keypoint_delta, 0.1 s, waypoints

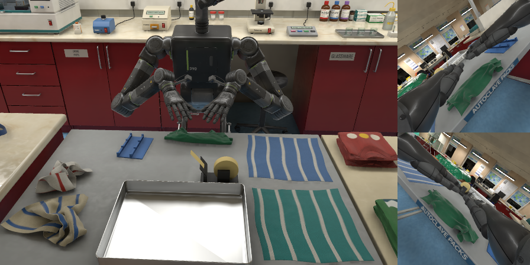R -70 673 1234, 19 92 -34, 30 -38 -87, 28, tips 57 104 74, 26 141 101, 4 153 102, -18 145 97, -39 119 90. L 62 674 1227, -22 92 -31, 39 38 84, 29, tips 55 -104 74, 27 -143 97, 5 -153 102, -17 -142 101, -39 -120 89. Base. Camera 1520, 0 51 86, 100 0 0

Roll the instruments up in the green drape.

R502557504504500494506492488t499500500i501503496m500500500r500500500l500502497 L498556504494496488498497497i500500500m500500500r500497496l499498497 B501500500
